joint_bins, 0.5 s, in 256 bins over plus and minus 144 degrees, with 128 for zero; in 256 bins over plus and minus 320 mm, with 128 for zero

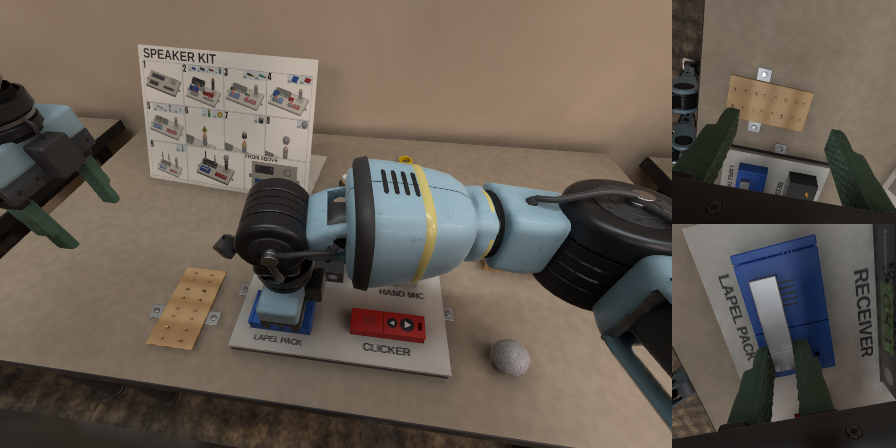R joints 113 -2 -91 96 -98 90 8, 389 96 55, 0 0 -100, 100 0 0, 17. L joints 133 73 -85 120 102 -103 -42, 414 359 212, 0 0 -100, 100 0 0, 69. Torso joints 361. Base. Camera 207 10 480, 66 9 -75, 13 -99 0

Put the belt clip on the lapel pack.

128 128 129 129 128 128 128 70 128 128 128 128 128 128 128 160 128 128 128 128
